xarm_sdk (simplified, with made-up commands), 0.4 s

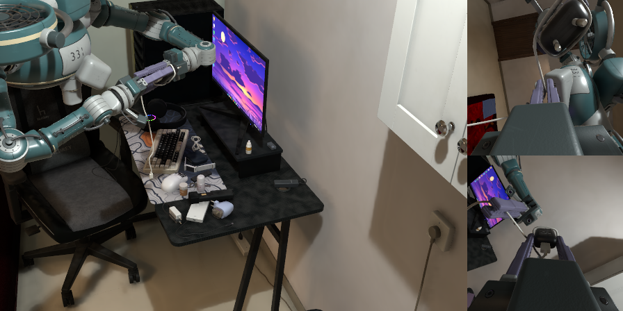R 338 82 1452, 29 96 4, 58 -21 79, 42. L 251 102 1422, -46 -88 -6, -9 -2 100, 6. Camera 1054 -1221 2156, -31 78 -54, 92 38 3
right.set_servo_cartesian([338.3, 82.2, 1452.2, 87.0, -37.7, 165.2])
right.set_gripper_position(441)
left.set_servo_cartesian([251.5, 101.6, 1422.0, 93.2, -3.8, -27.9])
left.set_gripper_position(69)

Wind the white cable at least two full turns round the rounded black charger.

right.set_servo_cartesian([338.2, 82.7, 1452.6, 87.7, 16.0, 162.6])
right.set_gripper_position(340)
left.set_servo_cartesian([234.4, 106.0, 1451.3, 89.3, 12.4, -31.3])
left.set_gripper_position(87)
